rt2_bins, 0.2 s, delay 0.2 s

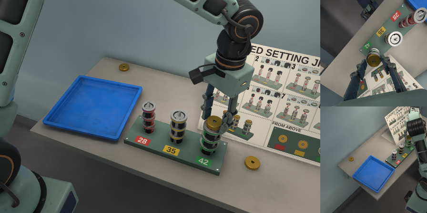R 359 -388 155, 1 -1 -100, 64 77 0, 52. Base. Camera -133 -333 653, 70 14 -70, 22 -98 2

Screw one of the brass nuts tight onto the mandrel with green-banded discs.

0 128 128 128 127 129 219 158 128 128 128
